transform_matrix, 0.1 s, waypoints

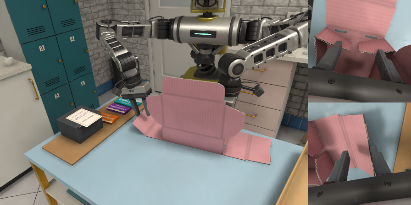R 484 -130 55, 0 23 -97, 1 -97 -23, 39. L 487 178 74, 3 0 -100, 100 -1 3, 64. Base. Camera 1130 250 534, -77 -39 -50, -42 91 -6
right matrix: 1.000 0.014 0.003 0.484 0.013 -0.973 0.231 -0.130 0.006 -0.231 -0.973 0.055; gripper: 0.039
left matrix: 0.012 0.999 0.031 0.487 1.000 -0.012 -0.001 0.178 -0.001 0.031 -1.000 0.074; gripper: 0.064
base: 0.000 0.000 0.000

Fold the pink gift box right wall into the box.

right matrix: 1.000 0.016 0.002 0.484 0.015 -0.944 0.329 -0.092 0.007 -0.329 -0.944 0.072; gripper: 0.038
left matrix: 0.020 1.000 0.004 0.486 1.000 -0.020 -0.001 0.180 -0.001 0.004 -1.000 0.058; gripper: 0.065
base: 0.001 0.000 0.001
